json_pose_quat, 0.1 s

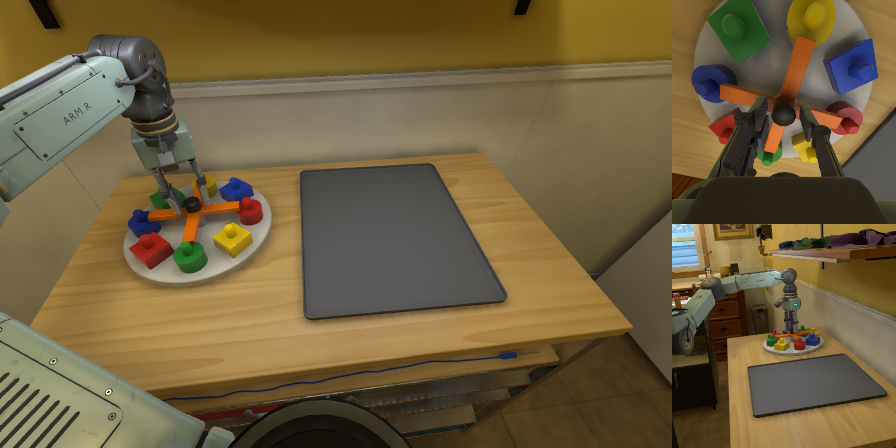R 725 220 958, 0 0 -100, 33 -94 0, 41. Base. Head -7 45. Camera 237 -10 1347, 70 -9 -71, -13 -99 0
{"arm": {"position": [0.725, 0.220, 0.958], "rotation": [0.001, -0.986, -0.167, 0.001], "gripper": 0.041}, "base": [0.000, 0.000, 0.000], "head": [-0.126, 0.793]}

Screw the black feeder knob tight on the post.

{"arm": {"position": [0.725, 0.220, 0.959], "rotation": [0.000, -0.905, -0.425, 0.001]}}
